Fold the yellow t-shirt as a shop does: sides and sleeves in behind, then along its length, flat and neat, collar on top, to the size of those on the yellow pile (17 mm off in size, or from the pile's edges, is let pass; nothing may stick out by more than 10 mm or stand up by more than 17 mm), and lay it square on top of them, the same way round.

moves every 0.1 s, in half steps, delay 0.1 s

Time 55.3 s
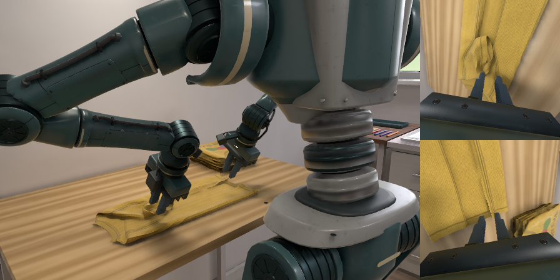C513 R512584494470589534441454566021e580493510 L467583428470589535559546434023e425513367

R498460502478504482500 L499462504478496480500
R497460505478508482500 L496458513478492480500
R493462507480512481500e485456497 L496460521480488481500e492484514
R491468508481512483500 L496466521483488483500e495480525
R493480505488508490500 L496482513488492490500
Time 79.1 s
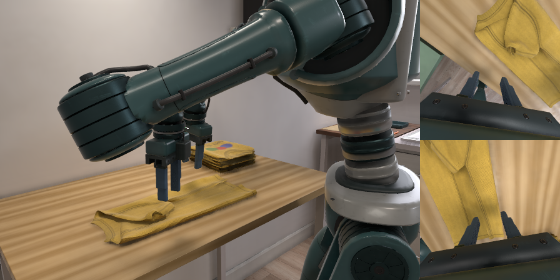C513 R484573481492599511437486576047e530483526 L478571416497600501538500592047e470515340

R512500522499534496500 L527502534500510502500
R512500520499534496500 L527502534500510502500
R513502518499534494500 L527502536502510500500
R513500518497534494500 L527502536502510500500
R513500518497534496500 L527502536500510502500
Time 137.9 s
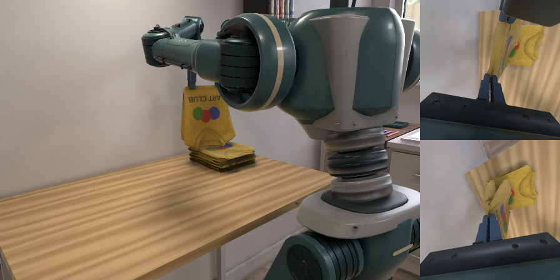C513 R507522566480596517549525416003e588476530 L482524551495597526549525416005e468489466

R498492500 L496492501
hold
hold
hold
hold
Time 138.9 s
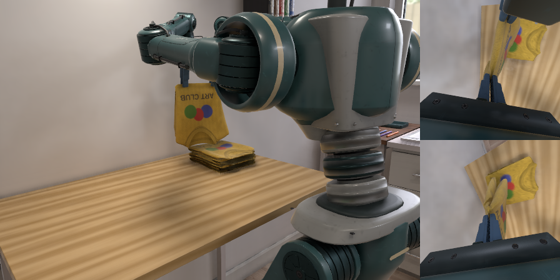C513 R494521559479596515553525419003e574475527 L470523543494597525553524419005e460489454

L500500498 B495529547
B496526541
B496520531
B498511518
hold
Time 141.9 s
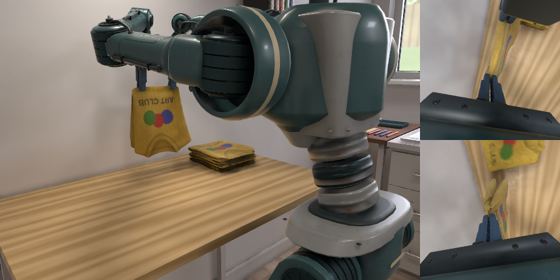C513 R465521537477597512564524427003e551475518 L443523517490597524564524427005e448489432

R495504505502500500500 L495504507
R488508512504500501500 L488508514502500502500
R482514522505500503500 L482514522505500503500
R478518526505498505500 L478518526505500505500
R475524529507498507500 L475522529507500507500
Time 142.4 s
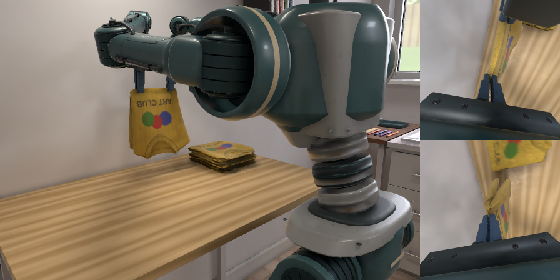C513 R462524541475596515564527428003e548478517 L440525521489596526564527428005e450490434

R475528529510500508500 L475526529510500508500
R478530524507500507500 L478530524507500507500
R483532517507500505500 L483532519505500505500
R488534514505500503500 L488534514505500503500
R492534510 L492534510505500503500
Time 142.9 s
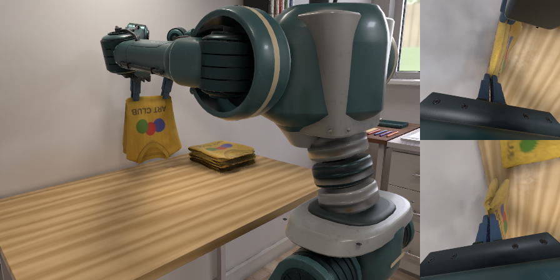C513 R457532547471593520562535430003e545483517 L435533527484594531562534430005e451494436

R497532505500500502500 L497532505
R502528498 L500528498
R510524490 L508524488
R517522481500500498500 L515522481498500498500
R524522475498500498500 L522522476
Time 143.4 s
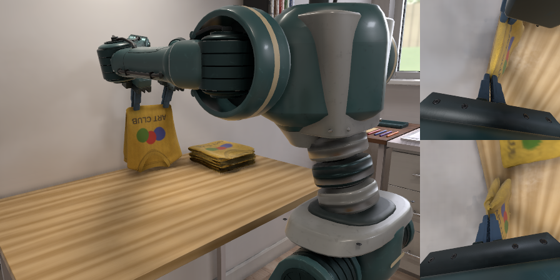C513 R458539545470593521562535430003e548485519 L436541526483593532562535430005e448499434

R527522471498500498500 L525522471498500498500e477510476
R530524466495500497500 L530524466495500497500e476510472
R533524461495500495500 L532524464e479508473
R537526461495500495500 L533528459495500497500
R537526459 L535526459495500495500
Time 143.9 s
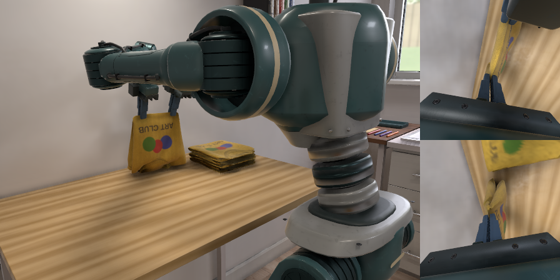C513 R466545536473595518563531429003e555484524 L444547517485594530563532429005e443502426

R535528459498500498500 L535528459
R533530461498500498500 L533532461
R534534465 L530534464
R532536466 L530536466
R530538466 L529538468
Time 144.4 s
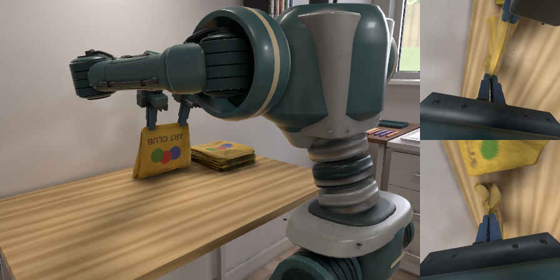C513 R474553527473595517563530428003e561484527 L452555507487595528563530429005e439507420

R528540466e513500506 L527540469
R529540468 L527542469500500500500
R529540468 L529542468502500502500
R531542468 L529542468
R529542468 L527542469
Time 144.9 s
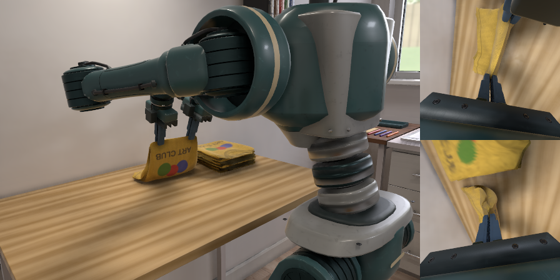C513 R482564518474595517563530429003e564486528 L460566499486595529563531429005e437512414

R528540466500498502500 L527540469
R528540464e524576518 L529540468500500502500e498514488
R528538464502498502500e539632523 L529538468502500502500e499504494
R529538470503500504500e543646512 L529540470502500502500e497518484
R527536471505502503500e536624499 L527538469502500502500
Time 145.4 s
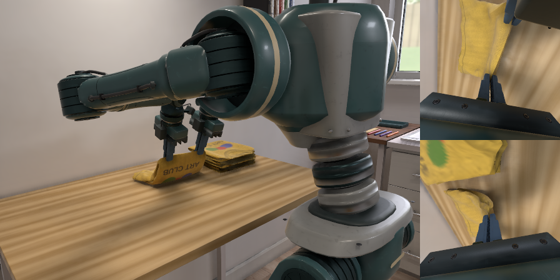C513 R489575510472594518563532430003e571507532 L467576491485594530563532429005e436517411

R529536468505502503500e530608488 L528540466502500502500
R528538466e529598482 L528540466503500504500
R529538468503500504500e529582480 L529540468503500504500
R527536469503500504500e527572479 L527538469502500502500
R525534471e524562477 L525534471502500502500
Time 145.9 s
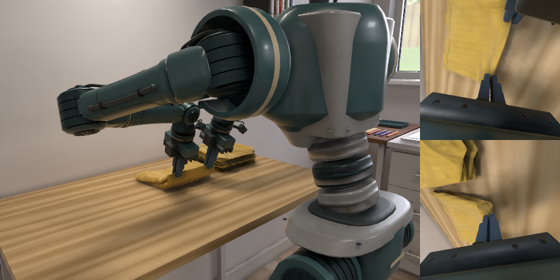C513 R497584501470593521562536430003e578531528 L475586482483593532562535430005e436523407

R522530474502500502500e520552478 L522530476502500502500
R518524478e517540481 L518526478502500502500
R513518483502500502500e514530485 L515518483
R510512488e510520490 L510514488
R507508493 L505508495
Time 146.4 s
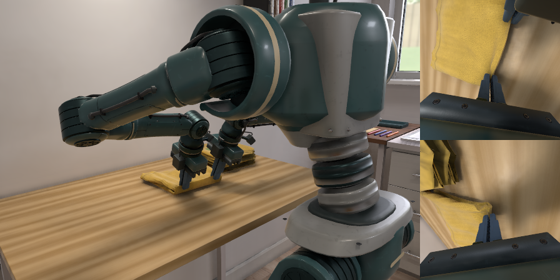C513 R501590496469592522561538431003e582541523 L479592477482592534562537431005e437527405

hold
hold
hold
R498500500500500500523 L500500500500500502522
Re505510495
hold
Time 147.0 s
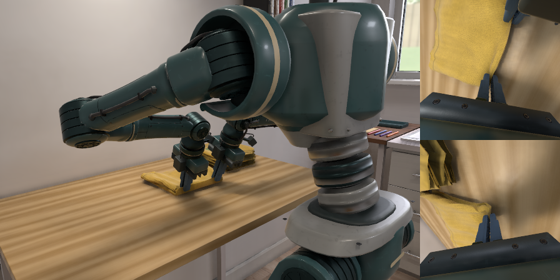C513 R501591496469592522561537431012e583542523 L480592477481592534561538431015e437528406

hold
hold
Re506508497
R502498500e507512495 L500498500
R502496498e507514493 L502496498
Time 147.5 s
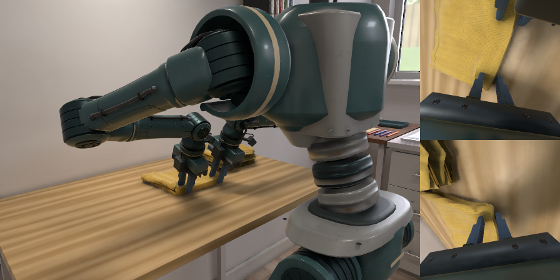C513 R501591496469592522561537431026e583543522 L480592476481592534561538431027e437528406

R504494497498500500500e503508495 L503492495
R501490496498500498500 L503488495498500498500
R504484497497500496500 L502484498495500497500
R502474500495500497500 L500476500495500495500
R500466502493500493500 L500468500493500493500
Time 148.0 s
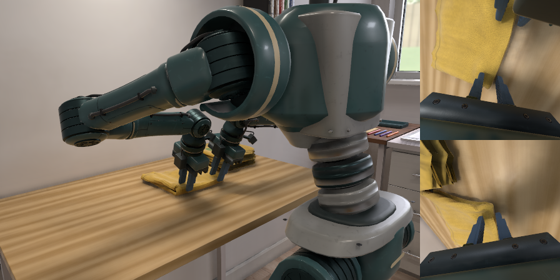C513 R502588495470593520562535430026e583543522 L480589476483593532562535430027e437526406

R499460504492500491500 L498460500493500493500
R497458505490500492500 L494458503490500492500
R496462509490500492500 L492460503490500492500
R491466520490500492500 L484466511490500492500
R483472532490500492500 L473470519490500492500
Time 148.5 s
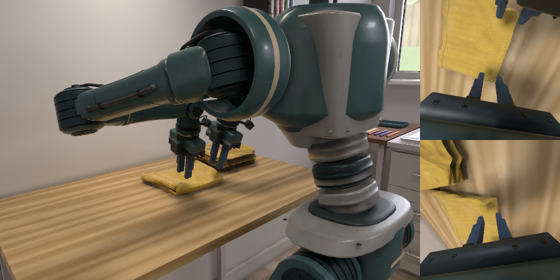C513 R501578497477596513564525427026e579539524 L479579476490596525564526428027e435520407

R475476543490500492500 L463474531490500492500
R467478553492500491500 L456476539490500492500
R462480558492500491500 L452480546490500492500
R460486558492500491500e469464508 L450486546490500492500
R462494556493500493500e469466506 L450492546493500493500
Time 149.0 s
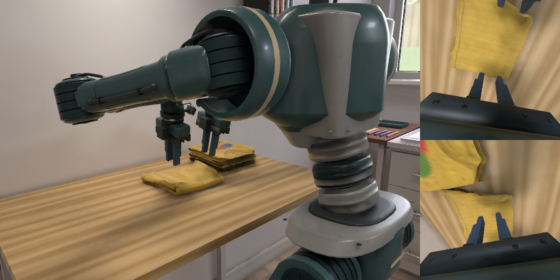C513 R494572509484599504566514426026e573532526 L468573486497599516566514426027e436516411

R463498554493500495500 L451496544493500493500
R463504552493500495500 L455502543493500495500
R463506554495500495500 L453504543495500495500
R461508554497500494500 L451510544495500495500
R461512554497500496500 L452512546495500495500
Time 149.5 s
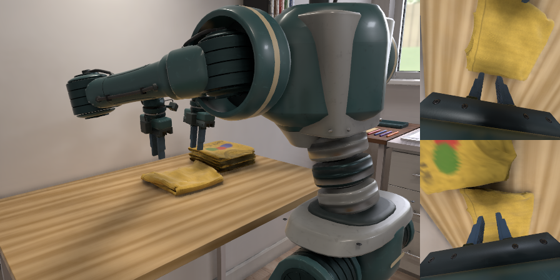C513 R484572523490599498566505425026e563527524 L455573497503599510566505425027e440515419

R462514550495500497500 L457514543495500497500
R468516545 L462514538498500498500
R474512533498500498500 L471512528498500498500
R484510523500500498500 L479510518
R492506514 L490506510
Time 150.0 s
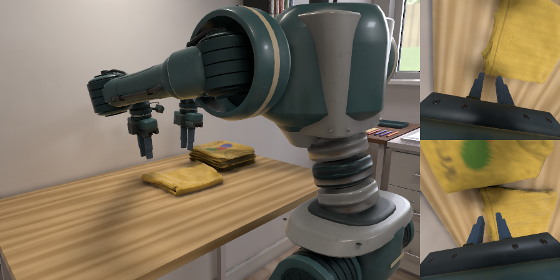C513 R476576534493600494567500425026e553524520 L445577507506600506566500425027e446516429

R497502505
hold
hold
R502506500500500500504 L502506498500500500503
R504512497 L504510497498500500500e500496502
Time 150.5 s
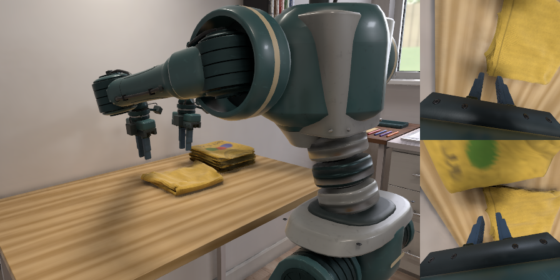C513 R475576535493600494567500425026e552524520 L445577507506600506566501425028e447516429

R505518495502500498500 L503518495
R507522495 L506520497
R507524493 L507524493498498502500
R507526493 L507524493
R507524493502502498500 L507526495
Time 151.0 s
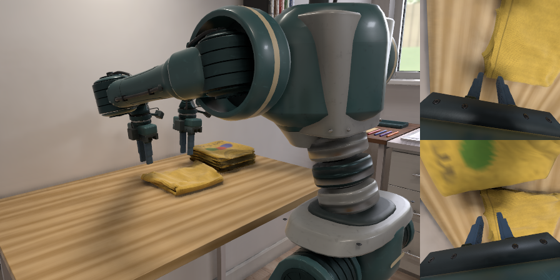C513 R477581533494600495567500425030e553527520 L446582506505600505567500425030e447518429

R507524495 L505526495498500500500
R507524493502500498500 L507524495
R507524495 L507522495498500502500
R505520495 L505520495
R503514495502500500500 L503514495
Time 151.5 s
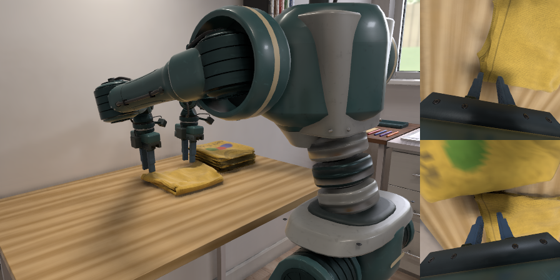C513 R479587532496600496566500425030e555530519 L448589505504600503567500425030e448521429

R504508497
L500502500
R500500500
hold
hold
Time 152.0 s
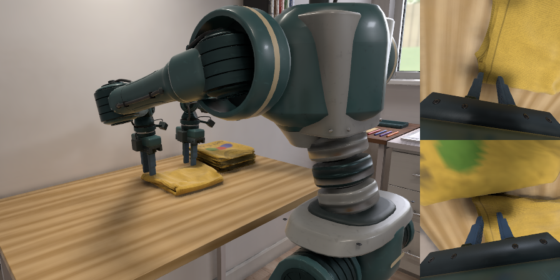C513 R479589531496600497566500425030e555530519 L448590504504600503567500425030e448521429

R502502500 L502504498
R504506497 L503508495
R505510495 L503512493
R505512495498500500500 L503512493
R508510497 L503510495
R506508497 L503508495
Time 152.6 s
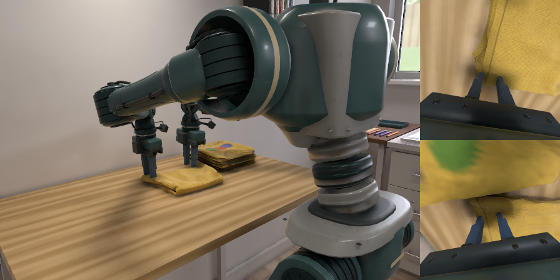C513 R480591530496600496566500425030e556532519 L449592503504600503567500425030e447523427

hold
hold
hold
R500502500 L500502500
R500504500 L500504500
R500506498 L502506502
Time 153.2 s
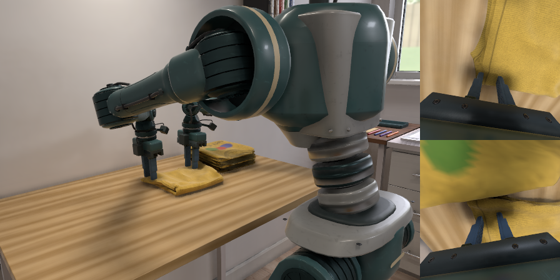C513 R481592530496600496566500425030e557532519 L449593502504600504567500425030e447523427

R500506498 L502506502
R500506500 L500506500
R500506500 L500506500
R500506500 L500508500
L500508500
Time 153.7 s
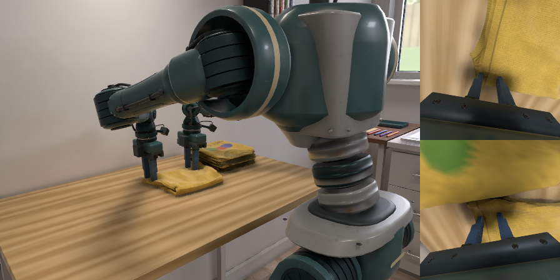C513 R480593530496600496566500425030e556532519 L449595503504600504567500425030e448524427

R500506500
L500506500
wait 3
R500506500 L500506500
hold
hold
R500506500500500500497 L500506500500502498497
L500508500500502498496
L500508498498500500500
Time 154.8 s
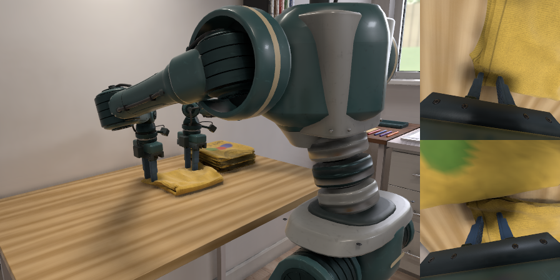C513 R481593530496600496566500425027e556532519 L449595503504600504566500425026e448524428

R500506500500500500497 L500506498498500500497
L500506500500500500500
R498506502500500500497 L498506500500500500497
hold
R500506502500502500497 L500508500500500500497
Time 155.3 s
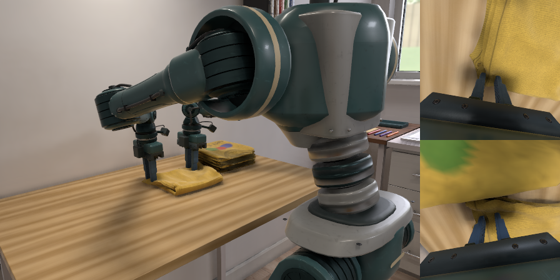C513 R481593530497600496567499425021e556532518 L450595503504600503566500425021e448524428

hold
R500506502500500502497 L500506498500498500497
hold
R500506502500500500497 L498508500498500500497
hold
